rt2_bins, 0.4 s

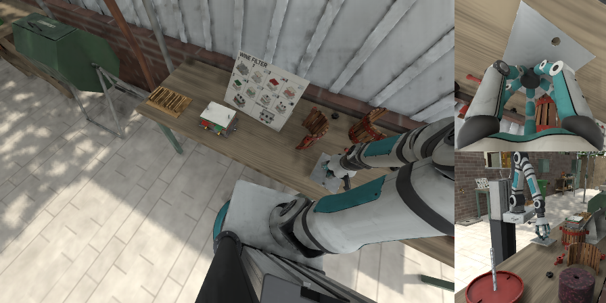R 370 -205 92, 20 -19 -96, 69 73 0, 30, tips 0 -23 146, 23 -7 147, 14 19 146, -13 19 146, -22 -7 146. Base. Camera 1 204 778, 42 13 -90, 29 -96 0

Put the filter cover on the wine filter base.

0 128 128 156 128 128 130 230 128 128 128 128 128 128 128 128 128 128 128 128 128 128 128 128 128 128
